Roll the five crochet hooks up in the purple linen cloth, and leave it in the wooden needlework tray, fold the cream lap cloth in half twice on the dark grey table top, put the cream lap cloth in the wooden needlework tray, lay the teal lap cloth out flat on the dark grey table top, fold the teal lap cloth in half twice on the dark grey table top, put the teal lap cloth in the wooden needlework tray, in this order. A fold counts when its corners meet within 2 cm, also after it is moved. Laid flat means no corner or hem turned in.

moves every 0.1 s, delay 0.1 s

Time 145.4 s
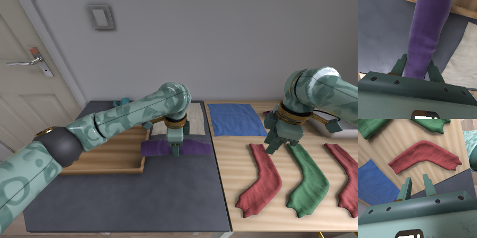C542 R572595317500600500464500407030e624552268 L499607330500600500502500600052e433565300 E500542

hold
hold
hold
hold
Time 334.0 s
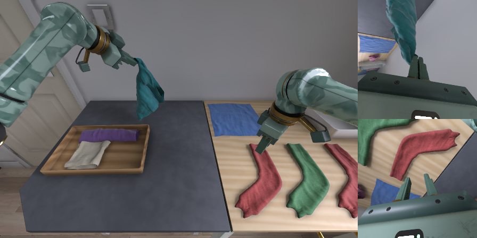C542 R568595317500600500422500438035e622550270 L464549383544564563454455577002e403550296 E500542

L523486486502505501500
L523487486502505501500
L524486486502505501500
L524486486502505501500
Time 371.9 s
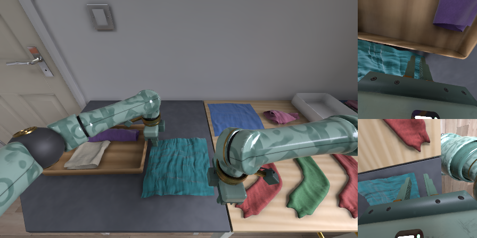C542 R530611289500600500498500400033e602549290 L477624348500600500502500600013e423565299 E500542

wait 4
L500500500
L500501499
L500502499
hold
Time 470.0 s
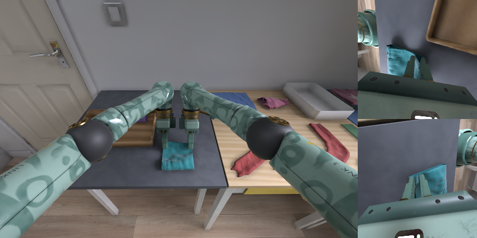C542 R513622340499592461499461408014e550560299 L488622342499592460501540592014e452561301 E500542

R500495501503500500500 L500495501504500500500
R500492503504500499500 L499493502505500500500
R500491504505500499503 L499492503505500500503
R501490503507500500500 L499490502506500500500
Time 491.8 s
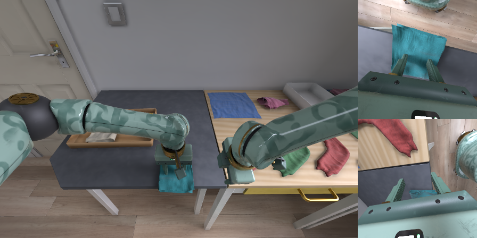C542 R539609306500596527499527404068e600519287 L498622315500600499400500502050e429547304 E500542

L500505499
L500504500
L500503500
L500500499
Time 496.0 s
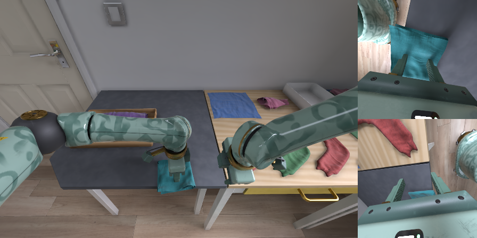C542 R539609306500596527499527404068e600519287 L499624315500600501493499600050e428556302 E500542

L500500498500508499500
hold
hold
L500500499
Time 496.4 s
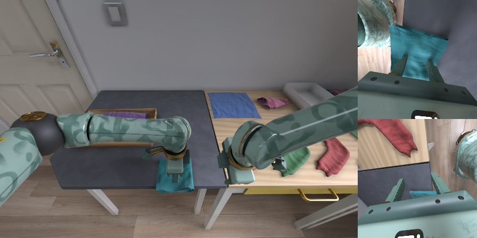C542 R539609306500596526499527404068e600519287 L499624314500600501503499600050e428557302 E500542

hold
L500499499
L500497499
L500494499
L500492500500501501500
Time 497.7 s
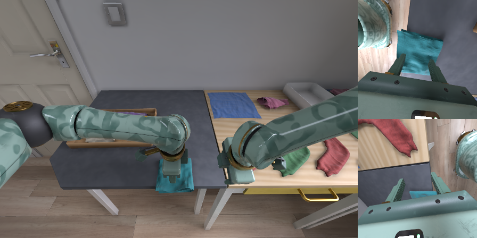C542 R539609306500596527499527404068e600519287 L497616312500599511503489599066e425551303 E500542

R489499495503499502505 L490492491512500500507
R485499494505499503500 L491492491512499500500
R483498492506499504506 L491493490511499500500
R483498492506498504500 L491494489511500500500
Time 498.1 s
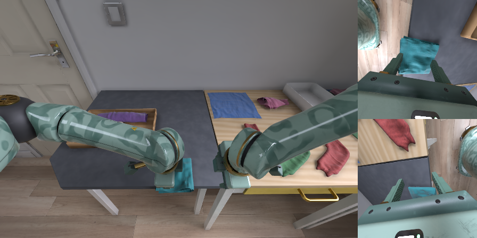C542 R534608304497595532499532405078e598519289 L493613309501596529502471596072e421547302 E500542

R483498492505498503503 L492497488512500501500
R483499492505499503500 L493499487512500501500
R483499492506499504504 L493500487511500500503
R482499492506499504500 L493501487511500500500
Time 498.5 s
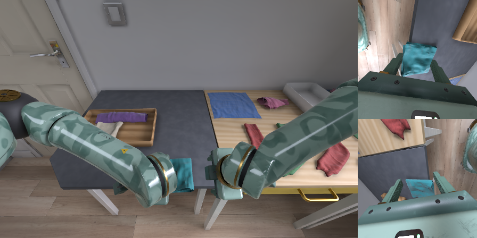C542 R526608301492591540499540408085e592520292 L489612303501589546502454589072e422544303 E500542

R483500493506498504503 L494503490509500501500e511504502
R485502496505498504500 L496505494507500501500
R486504498505498504503 L498507499504500500500
R486505499506497504500 L499508503
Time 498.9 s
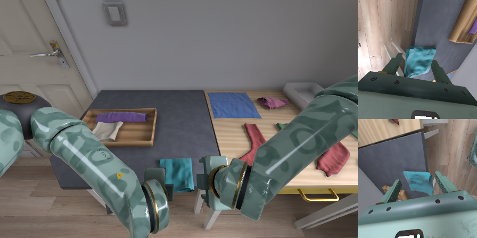C542 R519608299486587547498547412091e585523296 L487613300501582557502443582075e426545303 E500542

R486506499506497504503 L499508504
R487506500505498504500 L500506504
R488505500505498504500 L500504503
R490504500504498503500
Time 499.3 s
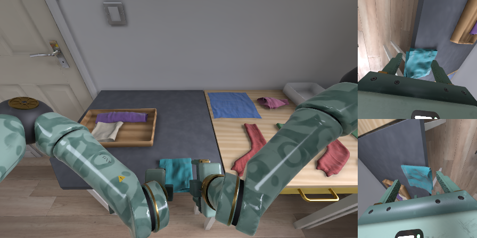C542 R514611299480582554499555416094e581530299 L487616302501582557502443582075e425548303 E500542

R494502499503499502500
R497500499
hold
R500500500
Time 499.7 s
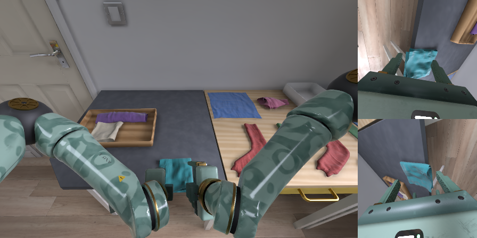C542 R511612299477579556498558418094e579533300 L487617302501582557502443582075e425549303 E500542

hold
L500501500
L500502501
L500503502
L500504503
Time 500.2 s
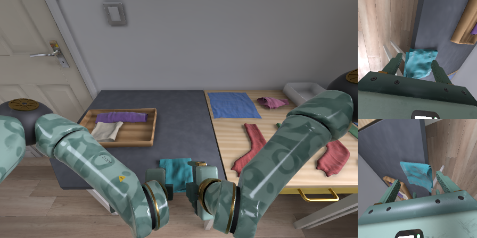C542 R511612299477579556498558418094e579533300 L487617303501582557502443582075e425549303 E500542

L500504503
L500504503
L500504502
L500504503
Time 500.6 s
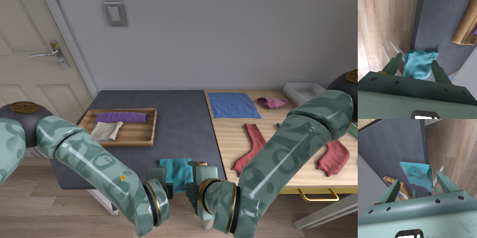C542 R511612299477579556498558418094e579533300 L487619304501582557502443582075e424551303 E500542

L500504503
L500505503
L500504503
L500504503
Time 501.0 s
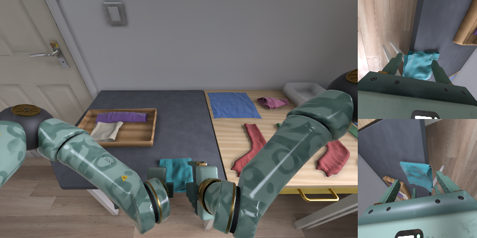C542 R511612299477579556498558418094e579533300 L487621306501582557502443582075e424552302 E500542

L500504502501499500500
L500504502
L500504503500500500500
L500504503
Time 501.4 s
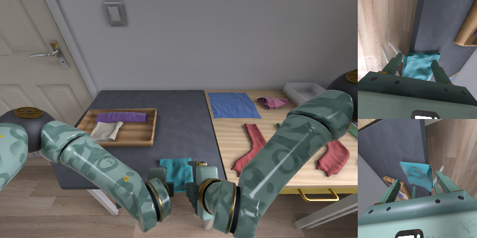C542 R511612299477579556498558418094e579533300 L487623307501582558501442582075e424554302 E500542

L500504503
L500505503
L500504503
L500503502
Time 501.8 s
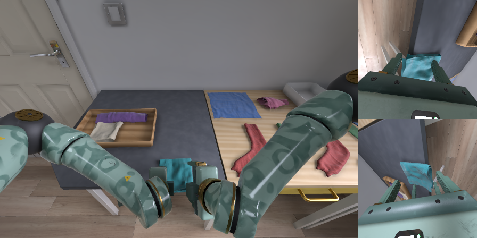C542 R511612299477579556498558418094e579533300 L487625308501582557501443582075e423555302 E500542

L500503502
hold
hold
hold
L500498500
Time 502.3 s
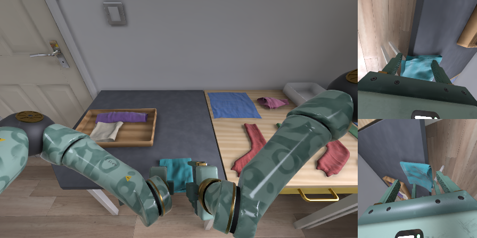C542 R511612299477579556498558418094e579533300 L487627309501582557501443582075e423556301 E500542

L500496500
L500494500
L500493500
L500493500
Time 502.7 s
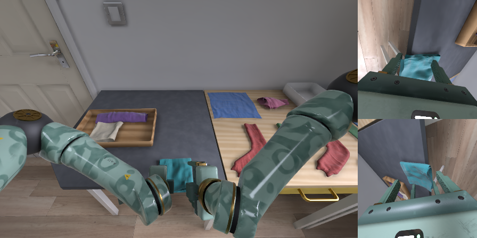C542 R511612299477579556498558418094e579533300 L487625309501582557501443582075e422555302 E500542

L500493500
L500493500
L500493499
L500493499
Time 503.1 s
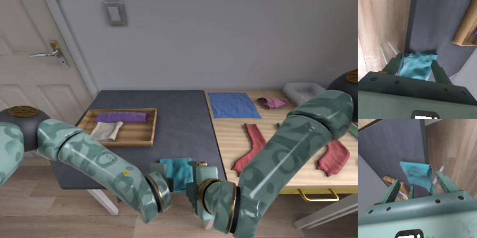C542 R511612299477579556498558418094e579533300 L487622310501582557501443582075e422553302 E500542

L500493500
L500494500
L500495500
hold
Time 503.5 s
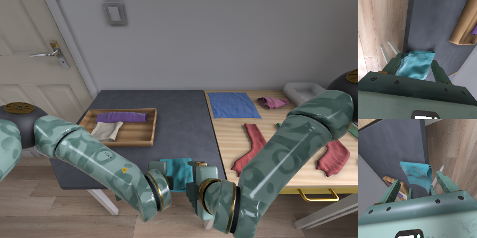C542 R511612299477579556498558418094e579533300 L487619310501582557501443582075e422550302 E500542

hold
hold
L500502496500500500490
L500504494500500500480
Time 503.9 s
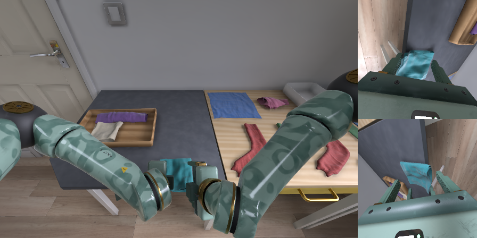C542 R511612299477579556498558418094e579533300 L487619310501582557501443582071e422550302 E500542

L500504493
L500503494501500500490
L500502495
L500503495500500500490
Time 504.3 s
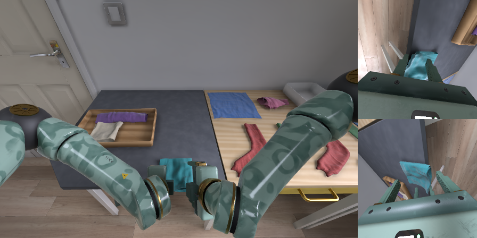C542 R511612299477579556498558418094e579533300 L487621307501581558501442581046e423552302 E500542

L500503495
L500503495500500500490
L500503495
L500503495500500500490
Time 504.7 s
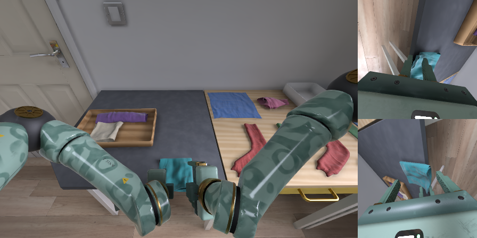C542 R511612299477579556498558418094e579533300 L487622305501582558501442582026e424553302 E500542

L500502495
L500502496500500500492
L500502496500500500492
L500502496500500500495
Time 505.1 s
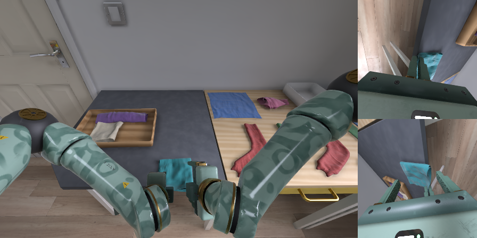C542 R511612299477579556498558418094e579533300 L487623303501582558501442582006e425554302 E500542

hold
L500502498
hold
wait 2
L500502498497500500500
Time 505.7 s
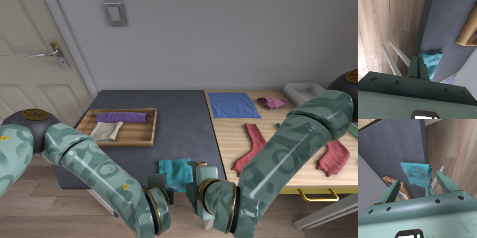C542 R511612299477579556498558418094e579533300 L487623303501581559501441581004e425555302 E500542

L500502498495500500500
L499502499494500500500
L499502499492500500500
L499502499491500500500
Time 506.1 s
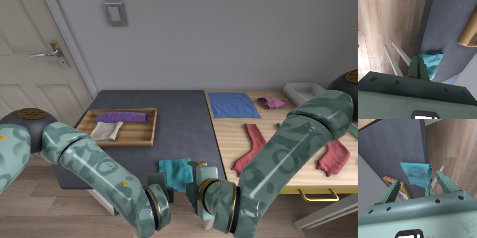C542 R511612299477579556498558418094e579533300 L487623303501584554501446584004e423554302 E500542

L500502499491500500500
L500501499492500500500
L499501499492500500500
L499501500491500500500
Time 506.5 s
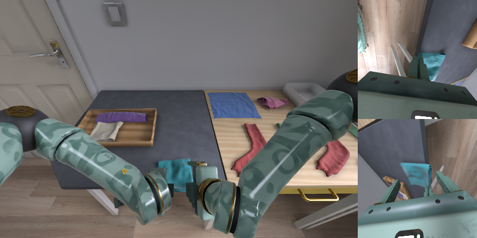C542 R511612299477579556498558418094e579533300 L487623302501589545501455589003e421553302 E500542

L500501499491500500500
L500501499492500500500
L500500499493500500500
L500500500494500500500
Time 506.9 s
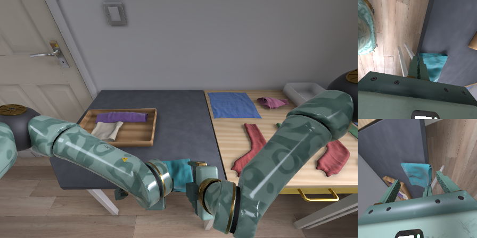C542 R511612299477579556498558418094e579533300 L487623302501594535501465594003e419551301 E500542

L500500500495500500500
hold
hold
hold
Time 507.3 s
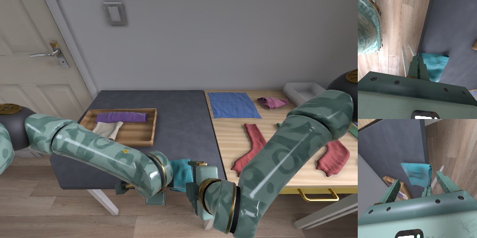C542 R511612299477579556498558418094e579533300 L487623302501596528502472596003e418551301 E500542

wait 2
L500500500502500500500
L500500500504500500500
L500500500506500500500
L499500500508500501500
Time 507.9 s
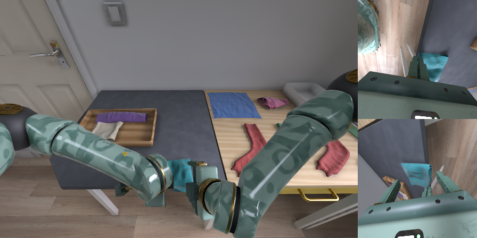C542 R511612299477579556498558418094e579533300 L487623303501595532501468595003e418551301 E500542

L499500500508500501500
L500499500509500500510
L500499500509500500506
L500499501509500500512
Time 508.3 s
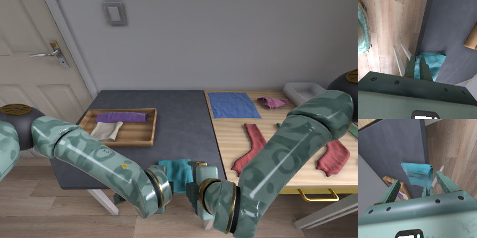C542 R511612299477579556498558418094e579533300 L487623303501590544501456590013e421552302 E500542

L500499501508500500500
L500499500508500500517
L500499500506500500500
L500500500504500500517
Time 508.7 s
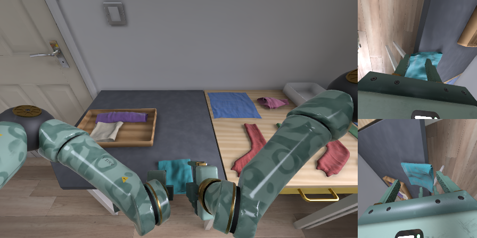C542 R511612299477579556498558418094e579533300 L487623303501584555501445584042e424553302 E500542

L500500501
L500500501501500500509
hold
hold
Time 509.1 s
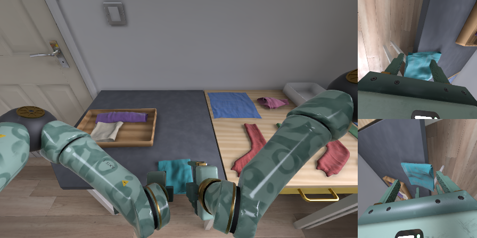C542 R511612299477579556498558418094e579533300 L487623304501582557501443582068e425553302 E500542

hold
R500499500500500500503
R500501500 L500500501
R500502501 L500500502500500500507
R499504502 L500500502
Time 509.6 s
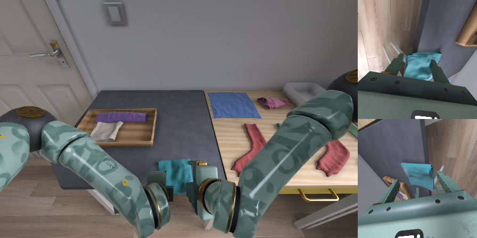C542 R511612299477579556498558418097e579534300 L487623304501582557501443582068e424553302 E500542

R499504502 L500500502
R499505502500499500503 L500500503500500500505
R499505503 L500500503
R499504503 L500500503
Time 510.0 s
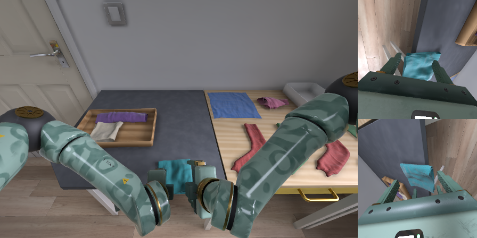C542 R511615300476579556499557418100e579535300 L487623305501582557501443582080e424553302 E500542

R499504502 L500500503501500500504
R499504502 L500500503
R499504503 L500500503
R499504503 L500500503500500500504
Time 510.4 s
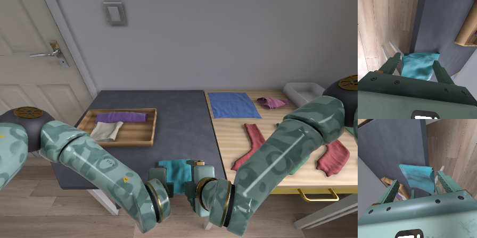C542 R510616302476579556499557418100e579537300 L487623307501582558501442582084e424553302 E500542

R499504502 L500500502
R499504502 L500501502
R498504503 L500501502
R498504503 L500502502
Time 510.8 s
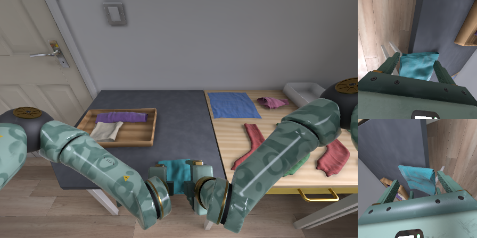C542 R510619303476579556499557418100e579538300 L487624308501582557501443582088e423554302 E500542

R499504503 L500502502
R499504503 L500502501
R499504503 L500502501
R499504502e498499501 L500502501
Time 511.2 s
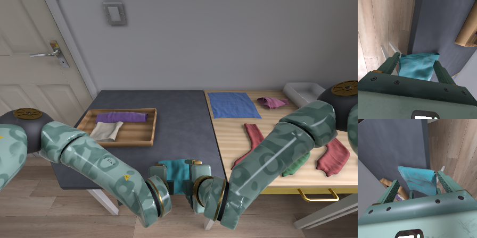C542 R509621305476579556499558418100e578540300 L487625309501582558501442582088e423554302 E500542

R498504502 L500502501
R498504503 L500502501
R499504503 L500502502
R499504503 L500502502
